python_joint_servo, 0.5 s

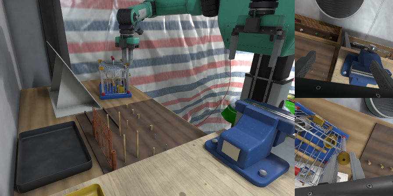R joints 67 84 -78 121 -98 82 -165, 434 -436 184, 0 1 -100, -38 92 1, 23. L joints 86 34 -81 142 -87 97 -72, 323 100 283, 0 0 -100, 0 100 0, 110. Torso joints 750. Base. Camera 911 373 387, -55 -74 -39, -81 59 2
right.servo_j([1.165, 1.460, -1.358, 2.118, -1.705, 1.428, -2.874])
right.gripper.move(0.023)
left.servo_j([1.494, 0.593, -1.416, 2.474, -1.523, 1.691, -1.263])
left.gripper.move(0.110)
torso.move(0.750)
base.move(0.000, 0.000, 0.000)

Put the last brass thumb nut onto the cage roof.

right.servo_j([1.146, 1.453, -1.368, 2.110, -1.725, 1.404, -2.872])
right.gripper.move(0.014)
